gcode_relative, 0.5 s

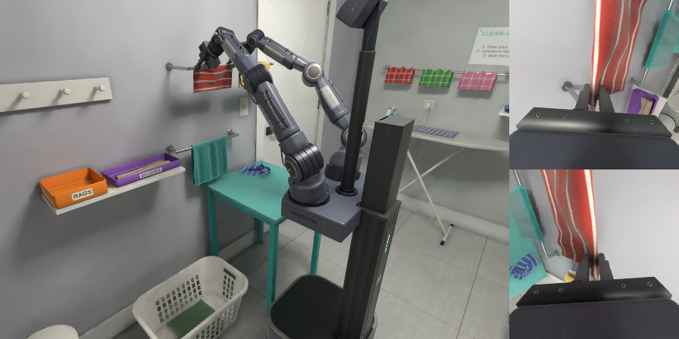R 715 -65 693, 82 -2 -57, 57 -1 82, 16. L 719 128 694, 82 -2 -57, -57 2 -82, 16. Base. Camera -431 1030 796, 61 -69 -40, -75 -67 1

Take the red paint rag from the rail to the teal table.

T1 G91 G1 X-3.9 Y-0.2 Z2.1 A0.0 B0.0 C0.0 S12.3
T2 G91 G1 X-2.8 Y-0.3 Z2.4 A0.0 B0.0 C0.0 S12.2
